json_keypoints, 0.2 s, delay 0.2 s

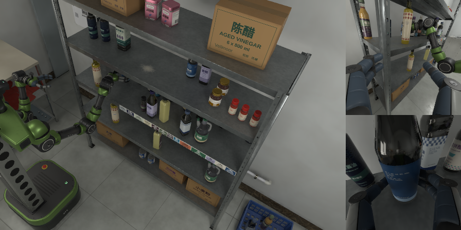R 871 -233 1031, 92 -24 -31, -25 -97 0, 55, tips 0 -37 145, 12 35 146, -12 35 146. L 488 186 998, 68 -73 -7, -73 -68 0, 85, tips 0 51 145, 12 -51 147, -12 -51 147. Base. Camera -385 -1367 2442, 59 31 -74, 54 -84 8
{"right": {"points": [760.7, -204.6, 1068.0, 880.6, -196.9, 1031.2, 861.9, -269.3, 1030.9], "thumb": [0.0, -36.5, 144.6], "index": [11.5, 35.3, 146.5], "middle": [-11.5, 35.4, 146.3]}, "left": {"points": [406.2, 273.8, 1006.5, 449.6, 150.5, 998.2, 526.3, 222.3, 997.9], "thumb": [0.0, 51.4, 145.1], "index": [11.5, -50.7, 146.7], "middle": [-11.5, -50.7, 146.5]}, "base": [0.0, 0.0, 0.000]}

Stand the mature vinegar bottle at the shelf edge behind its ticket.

{"right": {"points": [648.7, -198.6, 1069.6, 766.7, -198.2, 1032.7, 751.6, -256.2, 1032.5], "thumb": [0.0, 2.0, 129.8], "index": [11.5, 1.1, 136.4], "middle": [-11.5, 1.2, 136.2]}, "left": {"points": [415.3, 237.3, 1031.2, 415.6, 106.4, 1026.6, 511.9, 148.8, 1026.5], "thumb": [0.0, 51.7, 145.1], "index": [11.5, -51.0, 146.6], "middle": [-11.5, -51.1, 146.5]}, "base": [0.1, -0.1, 0.000]}
